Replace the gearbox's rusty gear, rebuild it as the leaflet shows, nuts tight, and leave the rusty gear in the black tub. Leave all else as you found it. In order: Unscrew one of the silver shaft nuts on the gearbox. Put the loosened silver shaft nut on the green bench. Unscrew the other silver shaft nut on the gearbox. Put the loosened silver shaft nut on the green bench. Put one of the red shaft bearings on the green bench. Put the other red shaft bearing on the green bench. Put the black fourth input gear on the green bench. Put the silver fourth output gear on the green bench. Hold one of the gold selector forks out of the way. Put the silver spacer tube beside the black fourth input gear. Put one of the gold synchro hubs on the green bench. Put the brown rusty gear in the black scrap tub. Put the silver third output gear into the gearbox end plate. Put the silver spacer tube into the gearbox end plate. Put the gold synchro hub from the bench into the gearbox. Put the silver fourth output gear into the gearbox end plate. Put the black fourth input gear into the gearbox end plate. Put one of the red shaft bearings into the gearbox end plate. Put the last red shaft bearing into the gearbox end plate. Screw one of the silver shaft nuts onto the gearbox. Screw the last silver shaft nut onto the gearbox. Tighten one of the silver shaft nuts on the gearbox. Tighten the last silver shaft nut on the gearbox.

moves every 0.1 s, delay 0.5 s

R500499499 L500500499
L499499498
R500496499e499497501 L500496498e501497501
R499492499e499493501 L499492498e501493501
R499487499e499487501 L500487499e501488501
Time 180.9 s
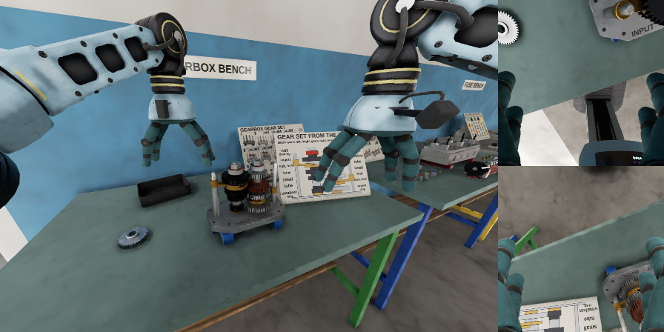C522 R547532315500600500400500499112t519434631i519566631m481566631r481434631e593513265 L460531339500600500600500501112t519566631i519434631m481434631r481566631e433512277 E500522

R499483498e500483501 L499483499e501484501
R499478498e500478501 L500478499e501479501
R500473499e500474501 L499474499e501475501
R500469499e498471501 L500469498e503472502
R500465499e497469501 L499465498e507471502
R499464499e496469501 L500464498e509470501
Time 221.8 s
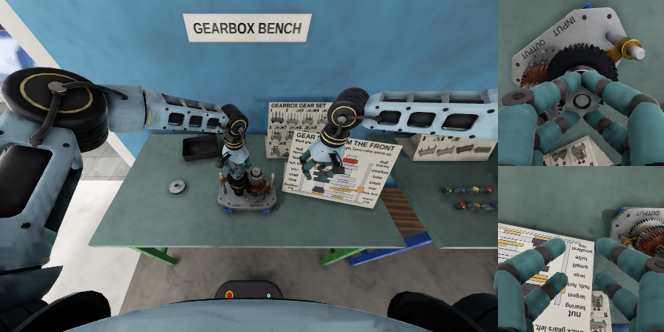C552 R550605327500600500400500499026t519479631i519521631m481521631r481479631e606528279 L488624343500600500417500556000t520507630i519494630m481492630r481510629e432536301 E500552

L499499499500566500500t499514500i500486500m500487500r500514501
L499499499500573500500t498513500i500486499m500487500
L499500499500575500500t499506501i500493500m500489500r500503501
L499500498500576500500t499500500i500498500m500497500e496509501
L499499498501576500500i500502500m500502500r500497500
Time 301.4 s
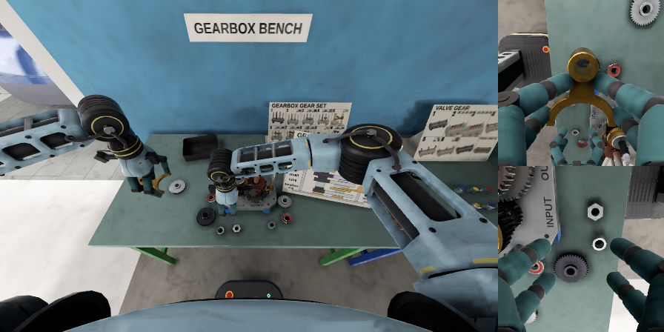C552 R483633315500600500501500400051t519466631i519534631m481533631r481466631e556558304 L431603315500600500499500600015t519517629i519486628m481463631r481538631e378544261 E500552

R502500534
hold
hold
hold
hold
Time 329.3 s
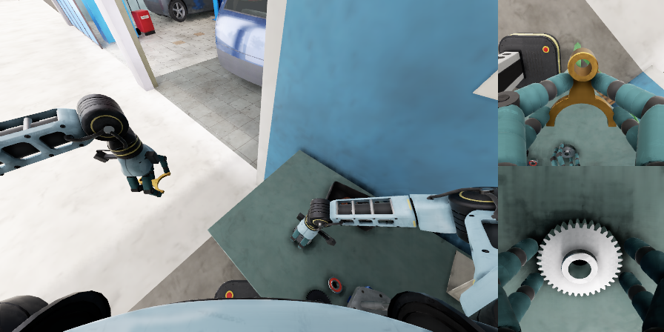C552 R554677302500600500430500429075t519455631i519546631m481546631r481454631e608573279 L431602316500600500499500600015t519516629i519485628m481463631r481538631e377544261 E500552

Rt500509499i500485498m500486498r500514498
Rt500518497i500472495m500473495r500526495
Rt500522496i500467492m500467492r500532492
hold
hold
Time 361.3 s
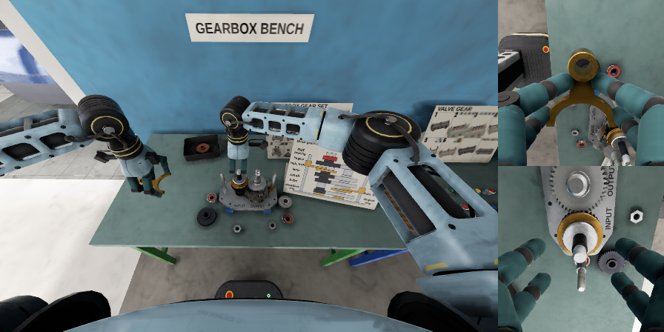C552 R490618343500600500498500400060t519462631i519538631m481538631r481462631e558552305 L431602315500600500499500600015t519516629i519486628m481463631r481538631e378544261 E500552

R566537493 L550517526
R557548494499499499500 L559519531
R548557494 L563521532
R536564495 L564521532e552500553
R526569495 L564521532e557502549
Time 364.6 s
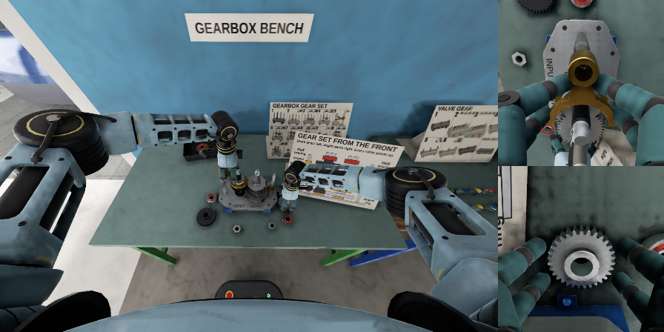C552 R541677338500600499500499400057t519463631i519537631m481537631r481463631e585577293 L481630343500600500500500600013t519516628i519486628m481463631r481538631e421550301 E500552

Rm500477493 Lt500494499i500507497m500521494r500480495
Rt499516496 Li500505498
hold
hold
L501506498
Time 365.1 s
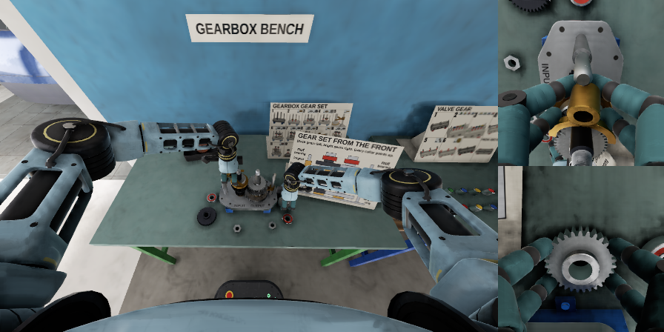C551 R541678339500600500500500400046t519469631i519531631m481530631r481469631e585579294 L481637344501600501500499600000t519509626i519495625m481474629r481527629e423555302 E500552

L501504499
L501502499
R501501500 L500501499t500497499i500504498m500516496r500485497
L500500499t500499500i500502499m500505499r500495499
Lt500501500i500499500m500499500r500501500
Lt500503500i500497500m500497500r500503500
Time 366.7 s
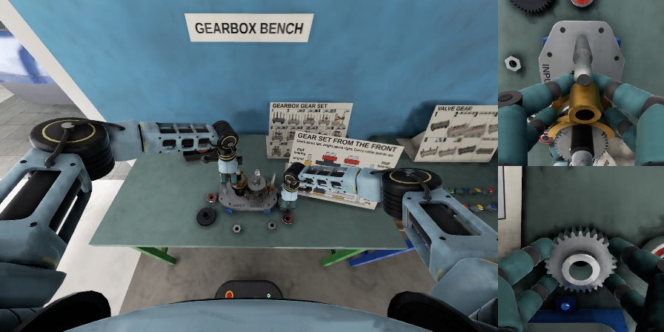C552 R541678338500600500500500400046t519469630i519531631m481529630r481470631e584579293 L481637343500600500500500600007t519513627i519490626m481469629r481531629e422555301 E500552

L500499499r500498500
hold
Lt500501500i500498500
Lm500499500
hold
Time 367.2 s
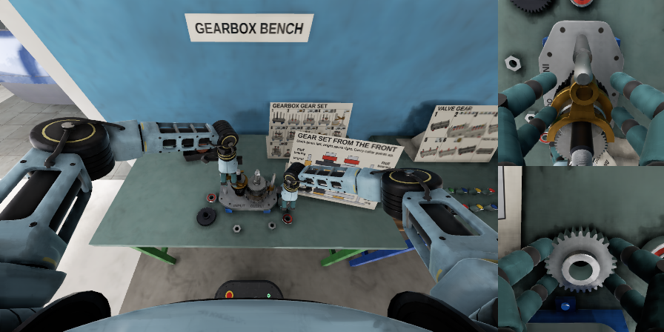C552 R541678339500600500500500400046t519469630i519531631m481529630r481470631e584579293 L481637343500600500500500600049t519534631i519469631m481468631r481538631e422554301 E500552

hold
L502498499t500512500i500488500m500488500r500511500
L504497499500501500500i500487500
L507497499i500489500m500489500
L509498499500502500500r500505500
L511499499500503500500
L511499499500505500500t500494500i500507500m500506500r500494500
L509499499t500488500i500513500m500511500r500488500
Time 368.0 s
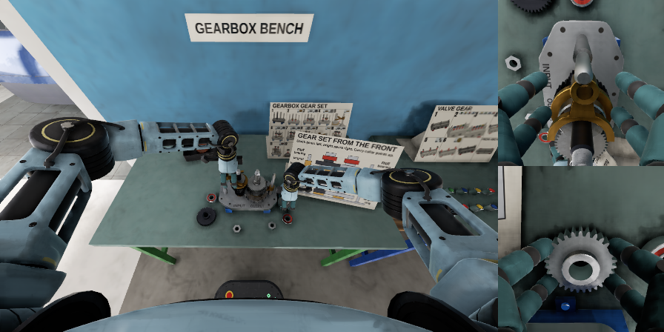C552 R541678339500600500500500400046t519469630i519531631m481529630r481470631e584579293 L481636343500600500500500600059t519538631i519463631m481463631r481538631e422554301 E500552

L505499500500501500500t500488500m500511500r500488500
Lt500488500i500512500m500511500r500488500
L500500499500498500500t500488500i500512500m500499500r500501500
L500500499t500488500i500512500r500501500
Lt500488500i500512500
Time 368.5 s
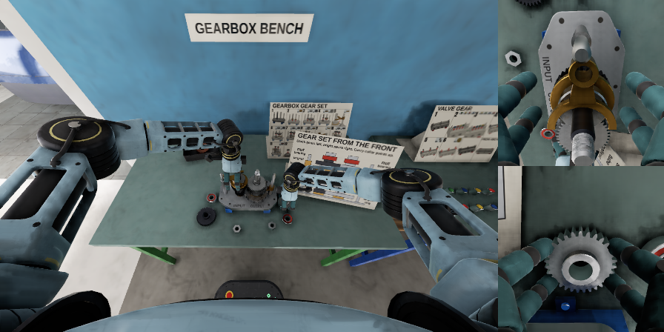C552 R541678339500600500500500400046t519469630i519531631m481529630r481470631e584579293 L484636343500600500504500600074t519545631i519455631m481455631r481545631e424554302 E500552

Lt500499500i500501500m500502500r500497500
Lt500498499i500505498m500511499r500489499
Lt500494497i500512495m500520497r500480497
Lt500488495i500519493m500526495r500474495
Lt500490496r500475495
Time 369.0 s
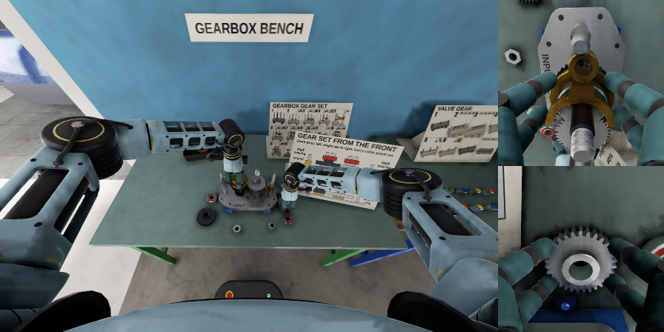C552 R541678339500600500500500400046t519469630i519531631m481529630r481470631e584579293 L485636343500600500503500600037t519526631i519473631m481459631r481540631e426555302 E500552

Lt500496498i500508497m500523496r500477495
Lt500499500i500504499m500520497r500478496
Lm500521497
Li500505499
Lt500497499i500506498m500522496r500477496
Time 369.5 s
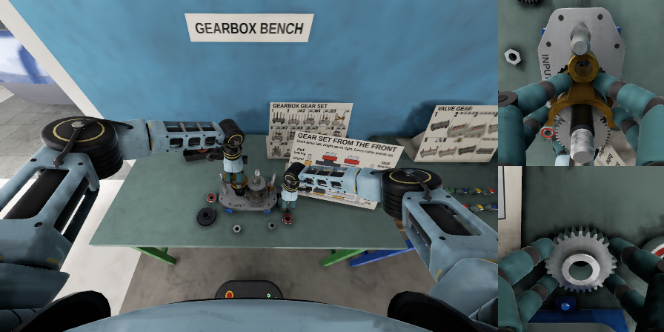C552 R541678339500600500500500400046t519469630i519531631m481529630r481470631e584579293 L485636343500600499503501600017t519518629i519485628m481462631r481537631e426555302 E500552

hold
Lm500523496r500476495
Li500507497
Lt500497499m500524496r500475495
L501499499501501500500
L501498500501507500500
L500497501500513500500
L500495501500519500500
L500493501500520500500
L500487501500516500500
L500481500
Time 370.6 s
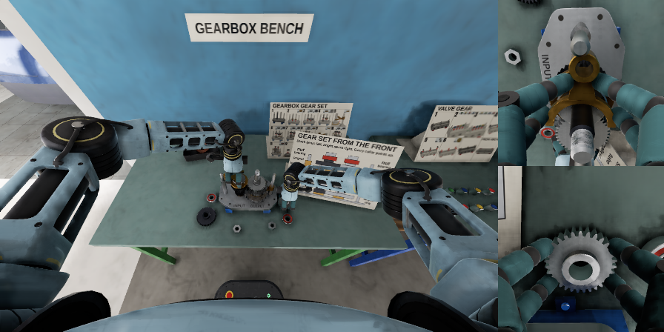C552 R541678339500600500500500400046t519469630i519531631m481529630r481470631e584579293 L485636343500600500503500600015t519517628i519486628m481462631r481537631e426555302 E500552

L500477500
L499476499500500500500
L498479499500496501500
L496484498501491502500
L493491498501486503500
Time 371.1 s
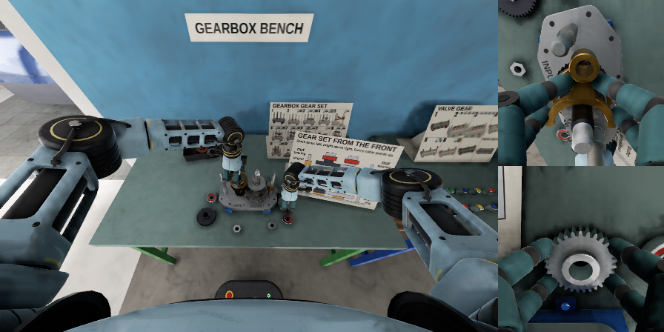C552 R541678338500600500500500400046t519469630i519531631m481529630r481470631e584579293 L485633344500600500525500597015t519517628i519486628m481462631r481537631e425554302 E500552

L491497497501482504500
L491500497501480504500
L491501497501481504500
L494501498501486503500
Rt499515497i501474492m501478494r501523493
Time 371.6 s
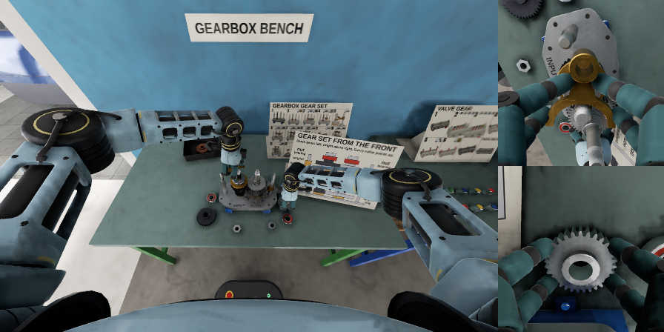C552 R541678339500600500500500400046t519469630i519531631m481529630r481470631e584579293 L484626344499600500522500598015t519517628i519486628m481462631r481537631e424550302 E500552

Ri501474492m501478494r501523493
Ri501474492m501478494r501523493
Ri501474492m501478494r501523493
Ri501474492m501477494r501523493
Ri501474492m501477494r501523493
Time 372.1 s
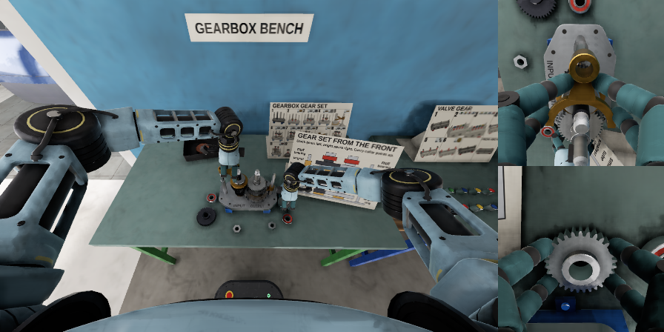C552 R541678339500600500500500400046t519469630i519531631m481529630r481470631e584579293 L481626343495600501499499600015t519517628i519486628m481462631r481537631e423549301 E500552

Ri501474492m501477494r501523493 L499501499500499499500
Ri501474492m501477493r501523493 L499502499
Ri501474492m501477493r501523493 L499504499
Ri501474492m501477493r501523493 L499505499
Ri501474492m501477493r501523493 L499506499i500507497
Ri501474492m501477493r501523493 L500507499
Ri501474492m501477494r501523493 L500507499
Ri501474492m501477494r501523493 L500507499
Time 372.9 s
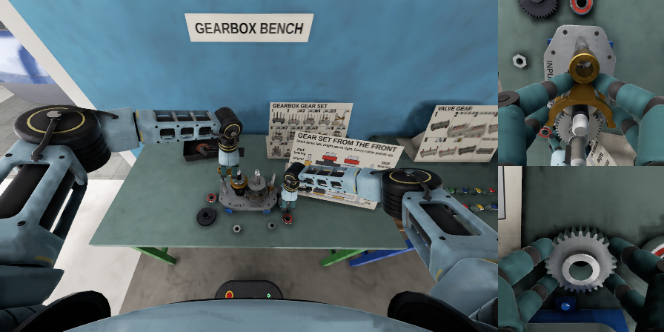C552 R541678339500600500500500400046t519469630i519531631m481530631r481470630e584579293 L481626343494600501497499600015t519517628i519486628m481462631r481537631e423549301 E500552

Ri501474492m501477494r501523493 L500507499
Ri501474492m501477493r501523493 L500507499
Ri501474492m501477493r501523493 L500507499
Ri501474492m501477493r501523493 L500507499
Ri501474492m501477494r501523493 L500507499
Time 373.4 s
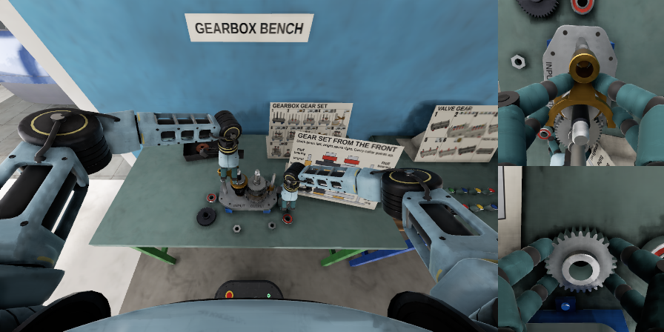C552 R541678339500600500500500400046t519469630i519531631m481530631r481470630e584579293 L481629343495600501496499600014t519517628i519486627m481462631r481537631e423550301 E500552

Ri501474492m501477494r501523493 L500507499
Ri501474492m501477494r501523493 L500507499
Ri501474492m501477493r501523493 L500507499
Ri501474492m501477493r501523493 L500507499
Ri501474492m501477493r501523493 L500507499
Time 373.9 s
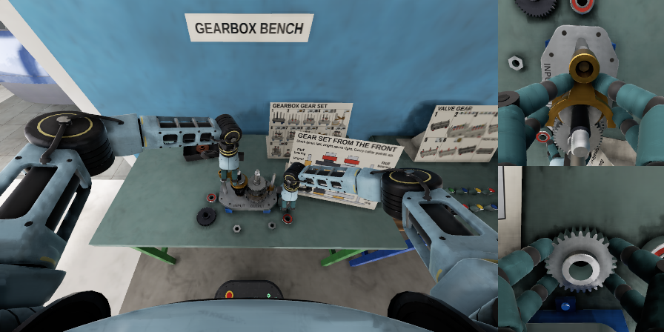C552 R541678339500600500500500400046t519469630i519531631m481530631r481470630e584579293 L480631343495600501496499600014t519517628i519486627m481462631r481537631e423552302 E500552

Ri501474492m501477494r501523493 L500507499
Ri501474492m501477494r501523493 L500507499e504502501
Ri501474492m502477494r501523493 L500507499e504501501
Ri501474491m502477493r502523493 L500507499
Ri501474491m502477493r502523493 L500507499
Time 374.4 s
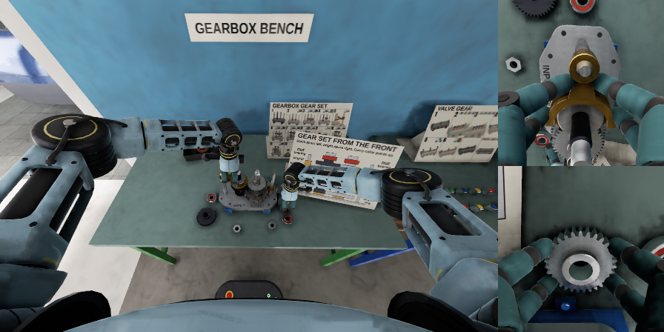C552 R541678339500600500500500400046t519469630i519531631m481530631r481470630e584579293 L481634343495600501497499600014t519517628i519486627m481462631r481537631e424553302 E500552

Ri502474491m502477493r502523493 L500507499
Ri502474492m502477493r502523493
Ri502474492m502477493r502523493
Ri502474492m502477493r502523493
Ri502474492m502477493r502523493
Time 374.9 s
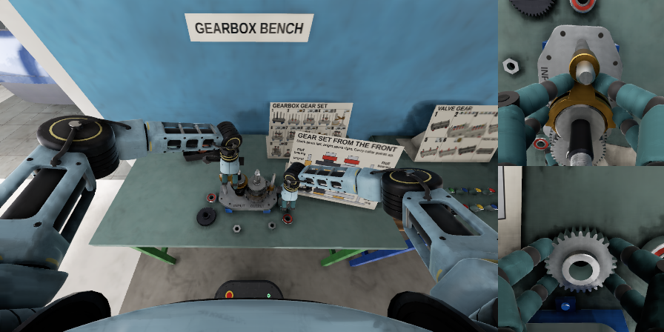C552 R541678338500600500500500400046t519469630i519531631m481530631r481470630e584579293 L480638343495600501496499600014t519517628i519486627m481462631r481537631e425554302 E500552

Ri502474492m502477493r502523493
Ri502474492m502477493r502523493
Ri502474492m502477493r502523493 L500499499
Ri502474492m502477493r502523493
Ri502474492m502477493r502523493
Ri502474492m502477493r502523493
Ri502474492m502477493r502523493 L500500499t500498500i500505498m500519497r500480497
Ri502474492m502477493r502523493 L500501499t500499500i500502499m500507499r500492499
Ri502474492m502477493r502523493 L500502499500501500500t500501500i500499500m500499500r500501500
Ri502474492m502477493r502523493 L500502499500502500500t500503500i500497500m500497500r500503500
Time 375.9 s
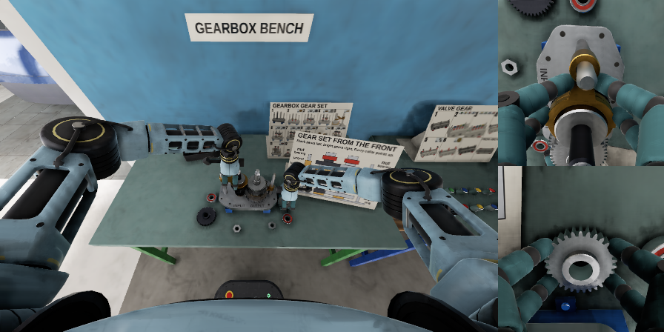C552 R541678339500600500500500400046t519469630i519531630m481530631r481470630e584579294 L480639343495600501497499600014t519517628i519486627m481463631r481537631e425555302 E500552

Ri502474492m502477493r502523493 L500500499t500505500i500495500m500495500r500505500
Ri502474492m502477493r502523493 L500488500500502499500t500523502i500474503m500484500r500515500
R501499500i502474492m502477493r502523493 L500472500t500527502i500470503m500482500r500521499
R501488500i502474492m502477493r502523493 L500453500500501497500t500523502i500473503m500489500r500514500
R501473500i502474492m502477493r502523493 L499442498499500497500t500506501i500490501m500503500r500499500
R500454499i502474492m502477493r502523493 L497442496499500496500t500506500i500492500m500502500r500497500
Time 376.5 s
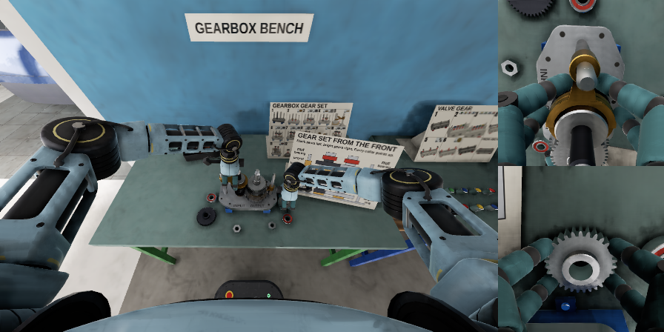C552 R541678339500600500500500400046t519469630i519531630m481530631r481470630e584579294 L480639343495600501498499600018t519519628i519485627m481460631r481540631e425555302 E500552

R499438499i502474492m502477493r502523493 L493450493i500495500m500505500r500494500
R498430498i502474492m502477493r502523493 L482465485499500498500r500496500
R497426499i502474492m502477493r502523493 L470481476
R496426500i502474492m502478493r502523493 L459498469
R495425500i502474492m502478493r502523493 L453513464
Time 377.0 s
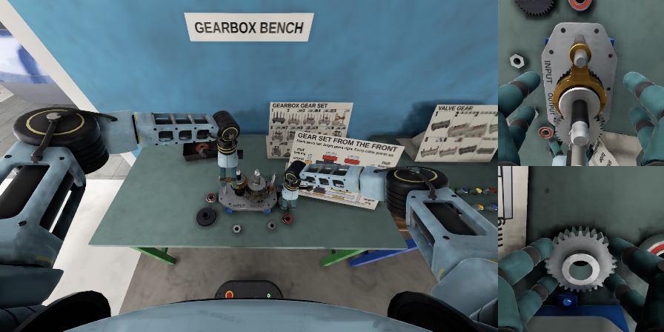C552 R541676338500600500500500400046t519469630i519531630m481529631r481470630e585577293 L481629343497600501499499600073t519545631i519456631m481446631r481557631e421550301 E500552

R495425499i502474492m502478494r502523493 L454530465r500499500
R494426499i502474492m502478494r502523493e507468499 L459545467e466514479
R487431500i502474492m502478494r502523493e497470505 L465555472
R477438502i502474492m502478494r502523493 L471561476
R462453505i502474492m502478494r502523493 L475565479
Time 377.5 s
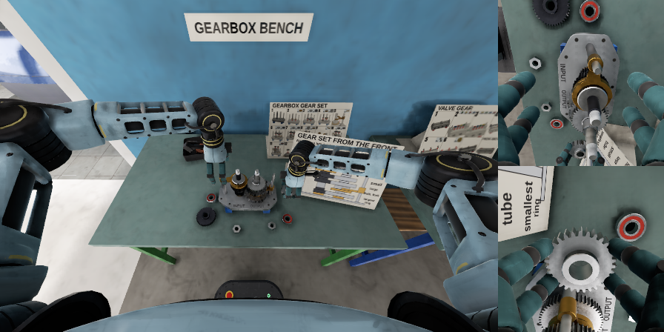C552 R540651339500600501500501400046t519469630i519531630m481529630r481470630e594565292 L473616337500600501499499600081t519549631i519452631m481451631r481550631e410543296 E500552

R448468507i502474492m502478494r502523493 L479567482500501500500
R437483508i502474492m502478494r502523493 L482569485
R432494508i502474492m502478494r502523493 L486569488
R438499506t499515497i502474492m502478494r502523493 L491562491e511528505
R449501505i502474492m502478494r502523493 L495551494
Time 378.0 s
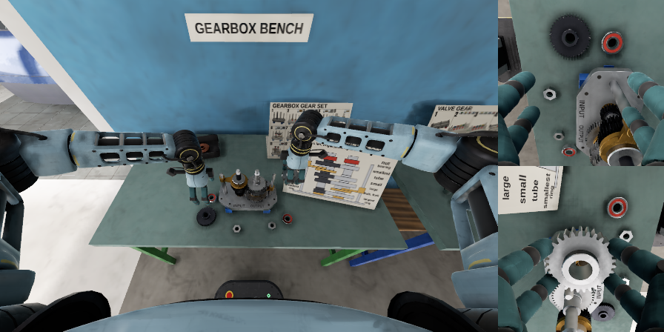C552 R536623339500600500500500400046t519469630i519531630m481529630r481470630e596554293 L457634326500600500499500600081t519549631i519452631m481451631r481549631e397549289 E500552

R466501502i502474492m502478494r502523493 L498533496
Ri502474492m502478494r502523493 L500518498
Ri502474492m502478494r502523493
Ri502474492m502478494r502523493 L501502498
Ri502474492m502478494r502523493
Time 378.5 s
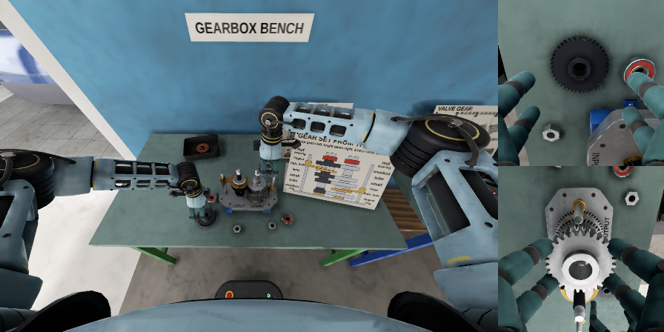C552 R513618342500600499500499400046t519469630i519531630m481529630r481470630e579552301 L452660321500600499500501600082t519549631i519451631m481451631r481549631e398560287 E500552

Ri502474492m502478494r502523493
Ri502474492m502478494r502523493
Ri502474492m502478494r502523493
Ri502474492m502478494r502523493 L501499499
R502498499i502474492m502478494r502523493 L502498499
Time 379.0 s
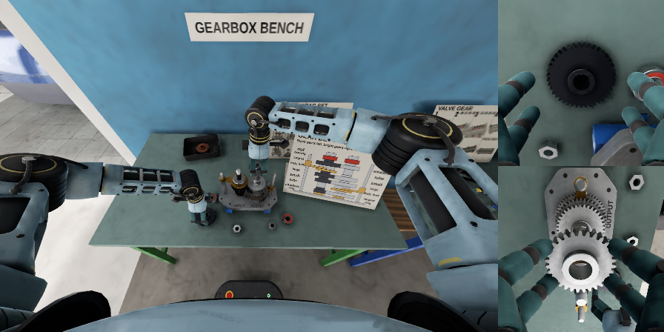C552 R506618343500600500500500400046t519469631i519531630m481529630r481470630e571553303 L451667320500600500500500600082t519549631i519451631m481451631r481549631e400564289 E500552

Ri502474492m502478494r502523493
Ri502474492m502478494r502523493
Ri502474492m502478494r502523493
Ri502474492m502478494r502523493
Ri502474492m502478494r502523493
Ri502474492m502478494r502523493 L500500499
R500502498t499518496i502470490m502474492r502526491 L500504499
R499508497i502470489m502474491r502527491 L500512499
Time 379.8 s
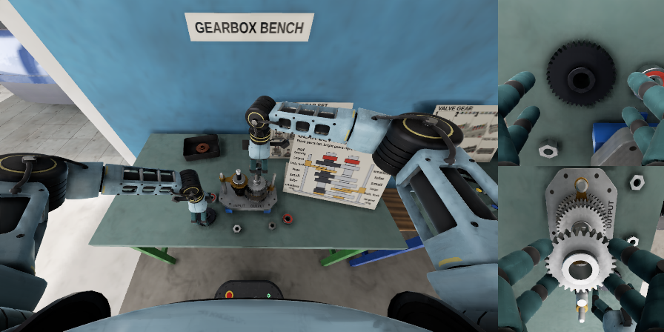C552 R507618343500600500500500400046t519469631i519531630m481529630r481470630e572553303 L452666320500600500500500600082t519549631i519451631m481451631r481549631e400564289 E500552

R498514497i502469489m502473491r502528491 L500519499
R498519497i502469489m502473491r502527491 L501524499
R499523498i502470489m502474491r502527491 L500525499
R500527498t499519496i502470489m502474491r502527491 L501523499
R501528499i502470489m502474491r502527491 L501519499t500489500i500511500m500510500r500489500
R500526498t499518496i502470490m502474492r502527491 L501512498t500487500i500512500m500511500r500488500
R500520498i502470490m502474492r502527491 L500506499i500512500m500511500r500488500
Ri502470490m502474492r502527491 Lt500501500i500499500m500499500r500495500
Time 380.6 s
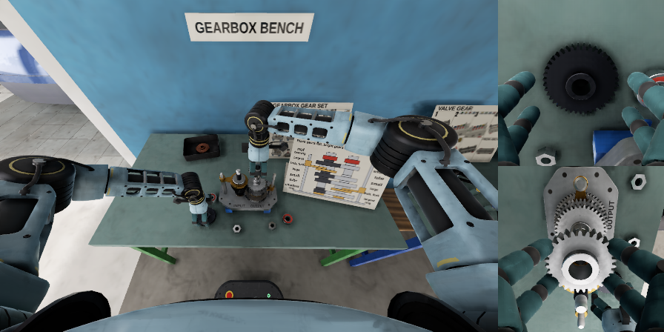C552 R506622343500600500500500400046t519469631i519531630m481529630r481470630e571554303 L451671320500600500500500600082t519549631i519451631m481451631r481549631e401567289 E500552

Ri502470490m502474492r502527491 Lt500493500i500511500m500510500r500490500
Ri502470490m502474492r502527491 Lt500484498i500524497m500523497r500478497
Ri502470490m502474492r502527491 Lt500476496i500536493m500535493r500467493
Ri502470490m502474492r502527491 Lr500467493
Ri502470490m502474492r502527491
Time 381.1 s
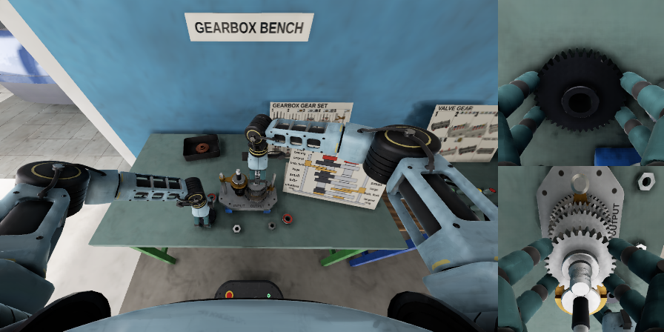C552 R506631343500600500500500400046t519469631i519531630m481529630r481471630e569559303 L451678320500600500500500600069t519542631i519457631m481457631r481542631e404571290 E500552

R500498499i502470490m502474492r502527491
Ri502470490m502474492r502527491
Ri502470490m502474492r502527491
Ri502470490m502474492r502527491
R500500498t499512497i501479494m501483495r501518495
R500500499500501500500t500503499i500495499m500496499r500504499
R500501499t500498500i500502500m500502500r500498500
R500501499500502500500t500497500i500504500m500504500r500497500
R500496499500502500500t500494500i500506500m500508500r500493500 L500496498
R500481498t500493500i500507500m500509500r500491500 L500483498
R501464498t499495501i500505501 L500466499
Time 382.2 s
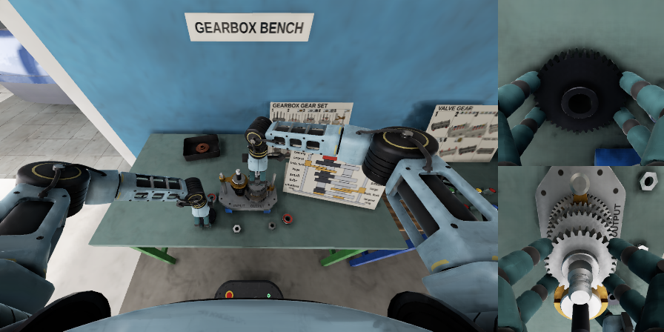C552 R506633343500600500500500400046t519468631i519531630m481529630r481470630e569560303 L451678321500600500500500600066t519540631i519458631m481459631r481540631e404571290 E500552

R502451497t499498501m500504501r500496501 L503447501
R506449494t500505501i500495501m500495501r500505501 L505433502
R516460487t500505500i500495500m500495500 L509427503
R529475480t500505500i500495500m500495500r500505500 L512424505e492466499
R542494471t500505500i500495500m500495500r500505500 L514425506e495466500
